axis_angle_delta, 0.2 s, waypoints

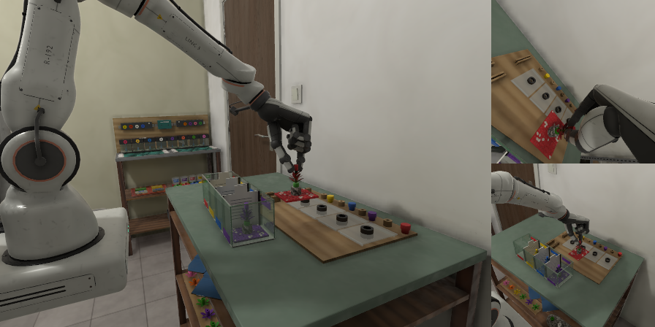R 642 31 196, 2 -34 -94, 100 0 2, 0, tips 21 52 176, 23 80 178, 10 64 89, -14 61 79, -31 59 72. Base. Camera 229 -618 353, 37 91 -19, 92 -38 -4

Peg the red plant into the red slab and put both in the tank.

position: -1.6 4.1 3.3; rotation: -0.07 0.10 0.99 0.5; gripper: 0.0; thumb: 0.2 1.7 -0.6; index: 0.3 -1.8 -0.7; middle: 0.0 0.0 0.0; ring: 0.0 0.0 -0.1; little: 0.1 0.0 0.0
base: 0.0 0.0 0.0
